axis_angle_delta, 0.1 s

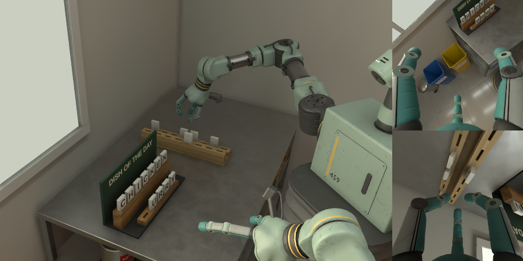R 218 -711 180, 21 -29 -93, 81 58 0, 32, tips 0 -24 147, 21 12 147, -21 12 147. L 490 69 363, 30 -70 -64, -90 -43 5, 142, tips 0 82 147, 71 -41 147, -71 -41 147. Base. Camera 840 519 991, -40 -74 -54, -89 44 6

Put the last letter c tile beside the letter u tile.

right position: -3.7 -1.5 -2.8; rotation: -0.06 -0.02 1.00 5.5; gripper: 3.2; thumb: 0.0 0.0 0.0; index: 0.0 0.0 0.0; middle: 0.0 0.0 0.0
left position: 0.0 0.0 0.1; rotation: -0.61 -0.73 0.29 0.1
base: 0.0 0.0 0.0
